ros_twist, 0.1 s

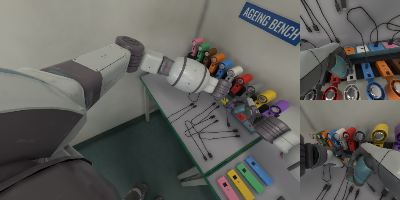R 678 -113 122, 18 68 -71, 97 -25 0, 0, tips 24 43 133, 30 59 133, 9 56 79. L 817 -53 132, 98 -15 -10, 13 17 98, 0, tips 21 -48 152, 25 -68 155, 9 -56 78. Base. Camera 107 39 743, 48 31 -82, 54 -84 0

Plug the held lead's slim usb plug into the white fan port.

right_twist: {linear: {x: 0.000, y: 0.000, z: 0.000}, angular: {x: 0.00, y: 0.00, z: 0.00}}
right_gripper: {position: 0.000}
right_thumb: {thumb_x: 0.000, thumb_y: 0.000, thumb_z: 0.000}
right_index: {index_x: 0.000, index_y: 0.000, index_z: 0.000}
right_middle: {middle_x: 0.000, middle_y: 0.000, middle_z: 0.000}
left_twist: {linear: {x: -0.018, y: 0.002, z: 0.000}, angular: {x: 0.00, y: 0.00, z: 0.00}}
left_gripper: {position: 0.000}
left_thumb: {thumb_x: 0.000, thumb_y: 0.000, thumb_z: 0.000}
left_index: {index_x: 0.000, index_y: 0.000, index_z: 0.000}
left_middle: {middle_x: 0.000, middle_y: 0.000, middle_z: 0.000}
cmd_vel: {linear: {x: 0.000, y: 0.000}, angular: {z: 0.00}}
